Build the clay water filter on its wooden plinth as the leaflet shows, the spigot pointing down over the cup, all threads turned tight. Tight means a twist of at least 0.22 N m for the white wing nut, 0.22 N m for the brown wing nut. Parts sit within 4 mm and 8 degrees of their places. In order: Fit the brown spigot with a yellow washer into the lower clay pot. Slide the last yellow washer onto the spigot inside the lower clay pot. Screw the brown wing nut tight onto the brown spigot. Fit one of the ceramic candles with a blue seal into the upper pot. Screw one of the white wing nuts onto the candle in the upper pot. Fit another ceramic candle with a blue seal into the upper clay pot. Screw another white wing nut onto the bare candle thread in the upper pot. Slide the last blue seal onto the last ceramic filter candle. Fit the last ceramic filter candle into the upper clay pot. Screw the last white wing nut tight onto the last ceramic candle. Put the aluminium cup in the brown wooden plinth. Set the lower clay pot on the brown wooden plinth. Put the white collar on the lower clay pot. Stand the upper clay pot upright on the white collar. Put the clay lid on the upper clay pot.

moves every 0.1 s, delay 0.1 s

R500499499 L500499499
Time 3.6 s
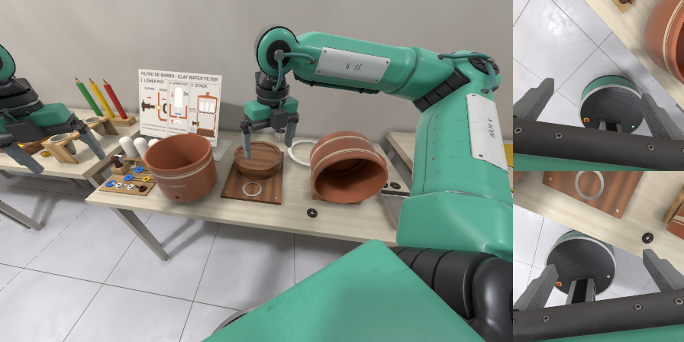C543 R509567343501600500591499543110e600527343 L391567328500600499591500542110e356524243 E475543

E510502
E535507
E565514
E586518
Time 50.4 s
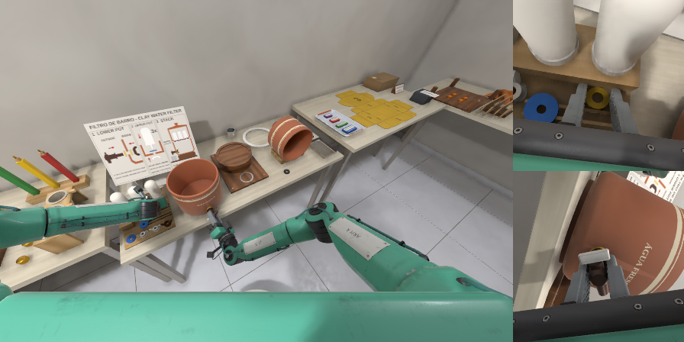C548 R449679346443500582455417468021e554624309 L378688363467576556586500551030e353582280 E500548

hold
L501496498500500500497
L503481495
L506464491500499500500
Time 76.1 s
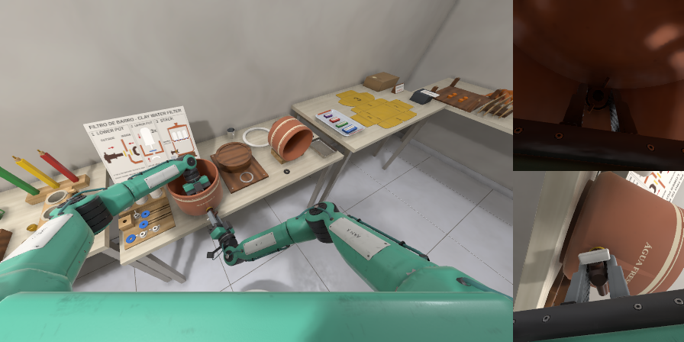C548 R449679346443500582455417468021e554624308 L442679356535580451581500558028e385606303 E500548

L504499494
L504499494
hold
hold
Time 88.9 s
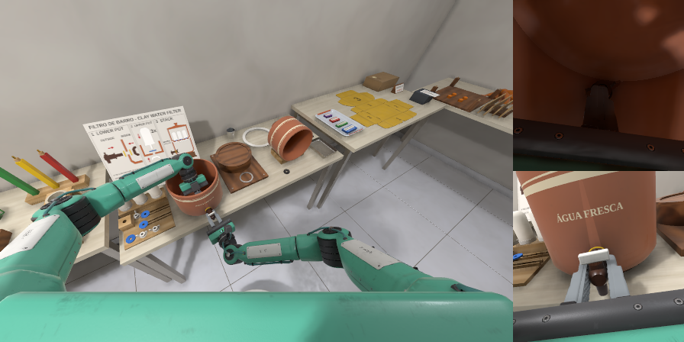C548 R447679345441501581581503559021e563637294 L439675354533583455582498558000e379603301 E500548

L490516492
L492521494
L490522500
L488521506
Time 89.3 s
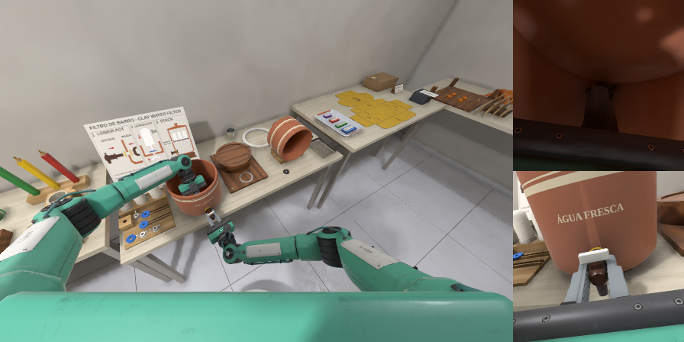C548 R447679347441502581581502559021e562637296 L438676356536582455582496558000e378604301 E500548

L495514514
R503501502 L515494520
L526486519
L527493512
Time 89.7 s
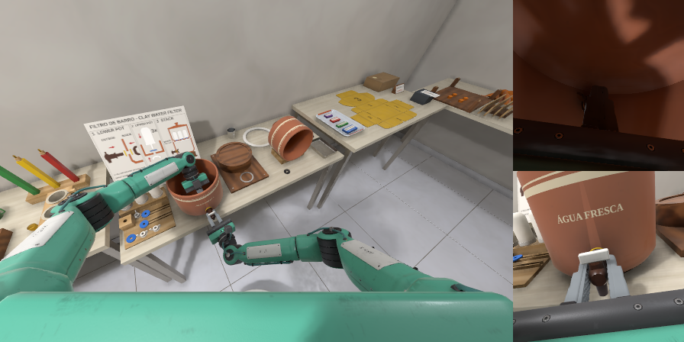C548 R448679346442500581581502558021e563637294 L440678361533582454582499558000e385605305 E500548

L521498501
L513499491
L502495487e491497496
L493489489
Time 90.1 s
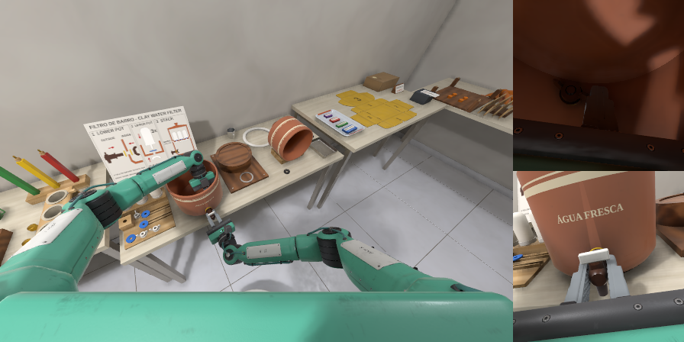C548 R448679346442500581581503558021e562637294 L447677362532583454582500557000e389605307 E500548

L484490487
L479496483
L482501485
hold
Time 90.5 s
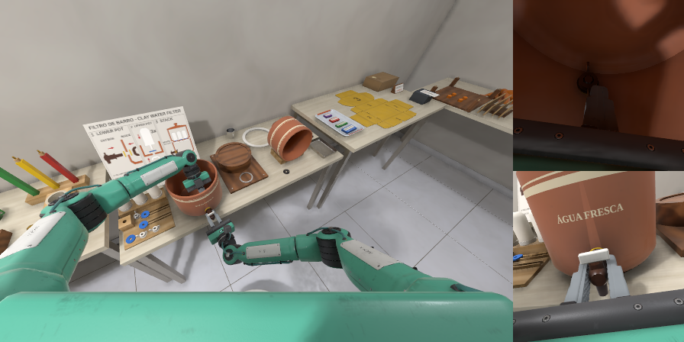C548 R447679346442500581581503558021e562637294 L442673357533583455581499558000e382603304 E500548

hold
hold
L496505495
L494506494
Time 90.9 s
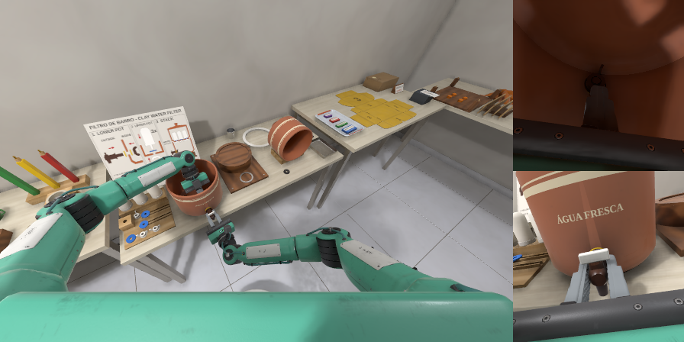C548 R447679346442500581581503558021e562637294 L441673356533583455582499558000e380603303 E500548

hold
hold
hold
L495505495
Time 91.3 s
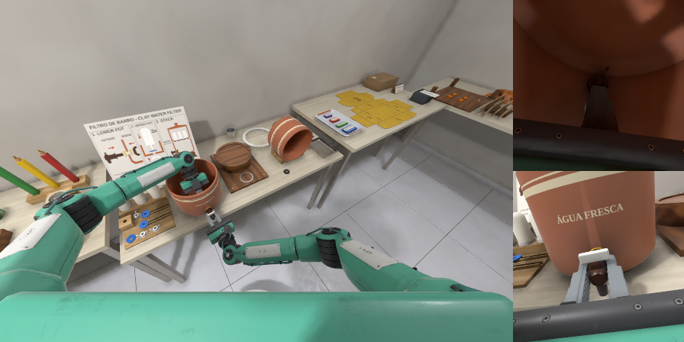C548 R447679346442500582582503558021e562637294 L441673356533583455582499558000e380603302 E500548

L494505494
hold
hold
hold
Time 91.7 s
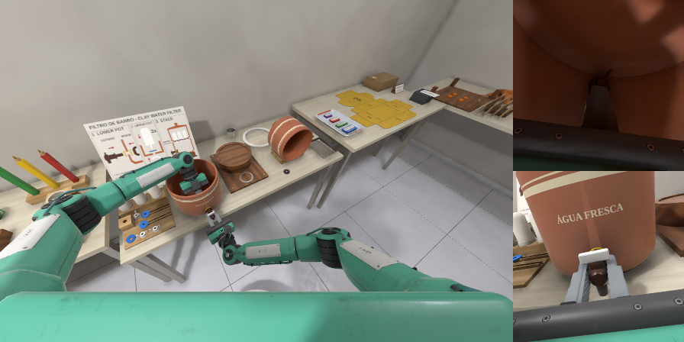C548 R447679346442500582582503558021e562637294 L440674355534583455582498558000e379603301 E500548

L494505494
L492505493
L493505492
hold
